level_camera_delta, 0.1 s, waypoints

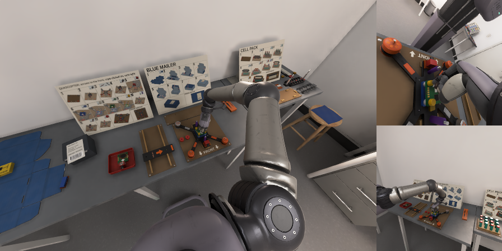R 94 608 391, 0 100 0, -31 0 -95, 0, tips 18 37 67, 14 41 105, 5 36 62, -9 33 56. Base. Head -22 55. Camera 665, 0 82 57, 100 0 0

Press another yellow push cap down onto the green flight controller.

R489492532500500500500t501501501i501498499m500500500r500500500 B500500500 E501500
